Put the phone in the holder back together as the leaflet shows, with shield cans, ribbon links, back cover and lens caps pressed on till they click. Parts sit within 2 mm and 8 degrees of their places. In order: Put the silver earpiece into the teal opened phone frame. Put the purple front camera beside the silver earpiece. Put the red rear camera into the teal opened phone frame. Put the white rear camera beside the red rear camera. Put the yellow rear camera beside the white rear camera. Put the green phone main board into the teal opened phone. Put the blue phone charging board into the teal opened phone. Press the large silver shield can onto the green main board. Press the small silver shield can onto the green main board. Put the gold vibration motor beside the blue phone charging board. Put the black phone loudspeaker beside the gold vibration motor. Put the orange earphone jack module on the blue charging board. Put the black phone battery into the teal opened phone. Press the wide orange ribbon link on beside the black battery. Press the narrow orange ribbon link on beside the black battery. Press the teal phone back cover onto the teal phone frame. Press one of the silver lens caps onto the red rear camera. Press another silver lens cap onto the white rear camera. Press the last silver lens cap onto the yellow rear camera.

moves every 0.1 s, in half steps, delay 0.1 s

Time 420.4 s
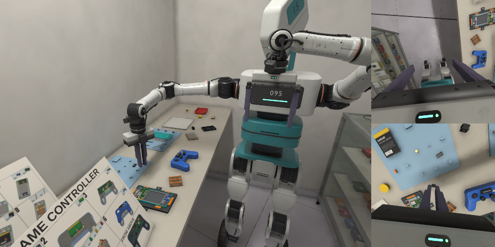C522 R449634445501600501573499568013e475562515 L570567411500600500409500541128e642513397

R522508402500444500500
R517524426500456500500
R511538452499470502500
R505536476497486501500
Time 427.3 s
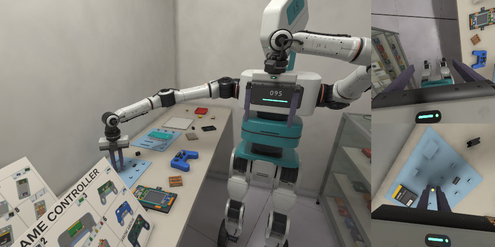C522 R416648459501600500598499520021e475569503 L570567411500600500409500541128e642513397

hold
R500500500499500502487
hold
hold
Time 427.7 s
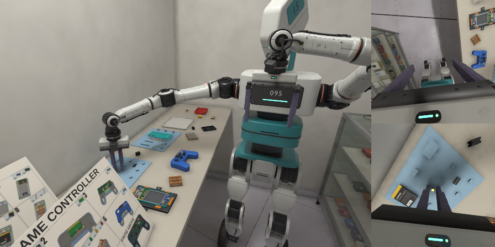C522 R415648459500600500598500520021e475569503 L570567411500600500409500541128e642513397

R500500500
hold
hold
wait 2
R500486500
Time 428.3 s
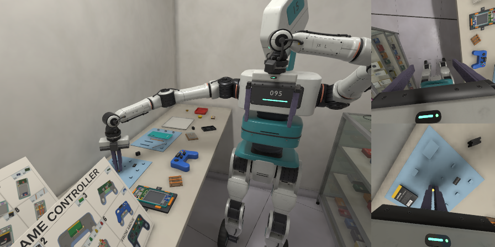C522 R415648459500600500598500520008e475569504 L570567411500600500409500541128e642513397

R501470498
R510448489500502500500
R525436477501506498500e498472513
R547448454501514498500e498474508
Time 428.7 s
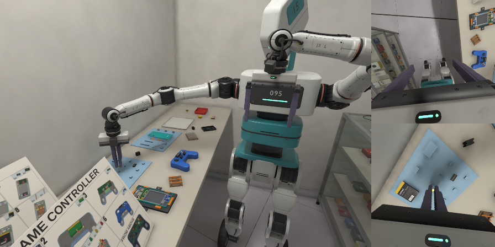C522 R417639457500600500598500518008e475566505 L570567411500600500409500541128e642513397

R569472434500518500500
R578490425500520500500
R579498423501520498500
R581502424501522498500
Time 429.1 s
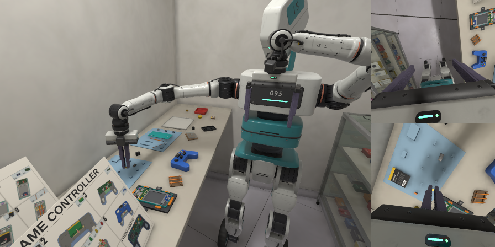C522 R432634443499600500600501505008e474563506 L570567411500600500409500541128e642513397

R581502422498522499500
R581500422498520499500
R580500421501520498500
R580500421501522498500
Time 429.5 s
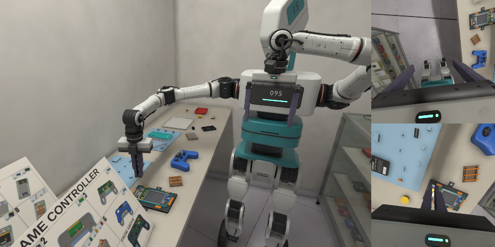C522 R450634426500600500599500489008e475564498 L570567411500600500409500541128e642513397

R579500423498522499500
R577504427498520499500
R573512431498518499500
R553528448500514500500
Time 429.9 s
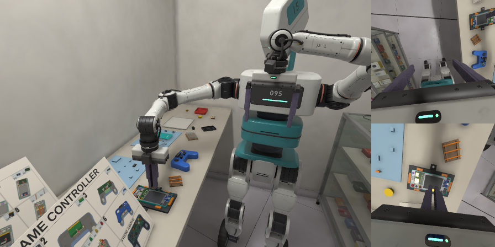C522 R468635409500600500596500473008e478566485 L570567411500600500409500541128e642513397

R532542467500508500500
R517540484
R505526494
R500512500
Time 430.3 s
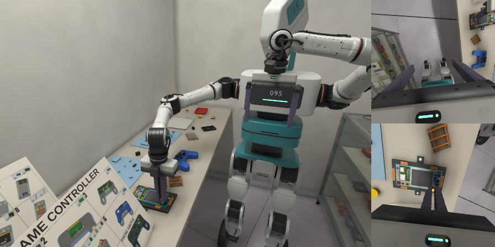C522 R475642402500600500595500467008e482570477 L570567411500600500409500541128e642513397

hold
R499500502500502500500
R500500500
hold
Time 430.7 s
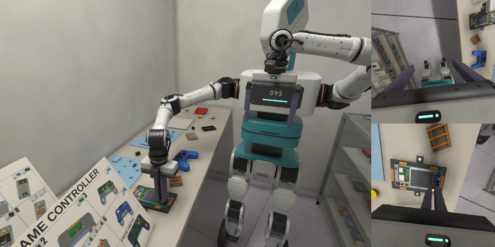C522 R475643402500600500594500467008e482571477 L570567411500600500409500541128e642513397

hold
R498508499
R499514497
R501516498
R500514500
